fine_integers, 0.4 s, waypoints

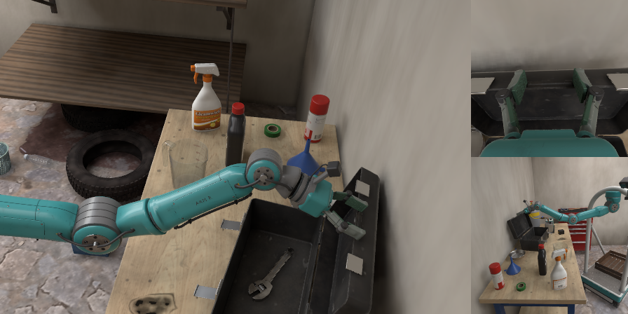R 1069 -646 341, 53 -78 -35, -83 -56 0, 70. Camera 386 -958 1097, 52 54 -66, 76 -65 6
106878,-64626,34119,19548,-10378,13651,6957

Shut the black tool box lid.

106405,-63949,34323,19432,-10315,13746,5270
